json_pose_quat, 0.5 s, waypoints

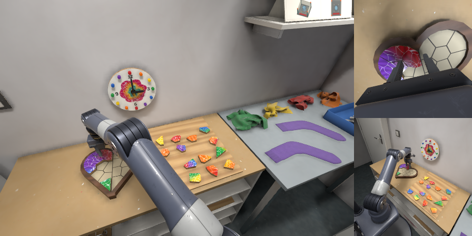R 639 287 58, 0 -1 -100, -8 -100 1, 55. Base. Camera 23 126 709, 73 -26 -63, -34 -94 0
{"arm": {"position": [0.639, 0.287, 0.058], "rotation": [0.003, 0.999, -0.042, -0.002], "gripper": 0.055}, "base": [0.000, 0.000, 0.000]}

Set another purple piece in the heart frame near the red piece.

{"arm": {"position": [0.603, 0.095, 0.069], "rotation": [0.002, 0.994, -0.105, -0.002], "gripper": 0.067}}
